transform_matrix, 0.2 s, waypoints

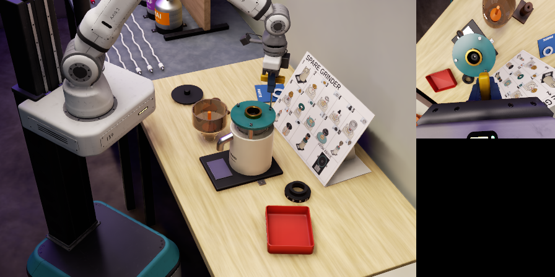R 517 308 300, 0 0 -100, -36 93 0, 16. Base. Camera 1201 -1017 1343, -43 63 -64, 82 57 0
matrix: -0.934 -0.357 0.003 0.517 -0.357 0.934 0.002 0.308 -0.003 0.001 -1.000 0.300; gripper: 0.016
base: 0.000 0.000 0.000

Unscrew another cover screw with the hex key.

matrix: -0.946 -0.324 0.003 0.517 -0.324 0.946 0.001 0.308 -0.003 0.001 -1.000 0.306; gripper: 0.000
